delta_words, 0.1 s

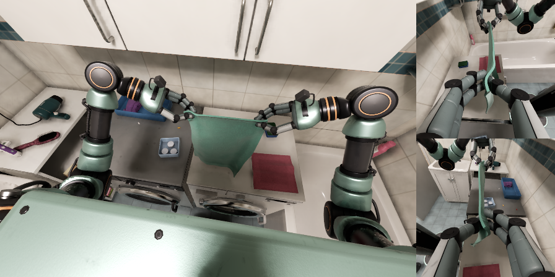R 162 365 295, -82 54 20, 14 -14 98, 0, tips 0 -8 146, 12 3 147, -12 4 148. L -59 363 328, 84 54 -4, -14 15 -98, 0, tips 0 7 146, 12 -6 148, -12 -5 147. Base. Head 9 57. Camera 1640, 0 84 54, 100 0 0

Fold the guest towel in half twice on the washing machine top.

R up 1 near 1 tipaway 0t500529482i500478488m500475486 L left 1 near 1 tipaway 0t500469480i500524486m500523487 B500500500 E499500
